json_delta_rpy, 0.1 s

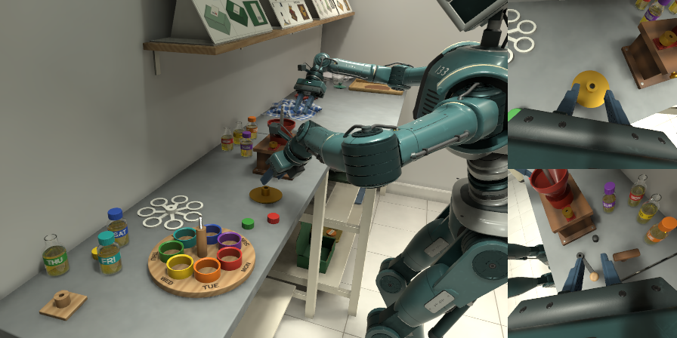R 561 -289 136, 16 63 -75, 97 -26 -1, 31. L 497 181 75, 57 -30 -76, -46 -89 0, 46. Base. Camera 167 1106 547, 35 -84 -42, -92 -39 1

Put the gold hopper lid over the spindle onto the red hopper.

{"left": {"position": {"x": 0.5, "y": -0.5, "z": -1.0}}}
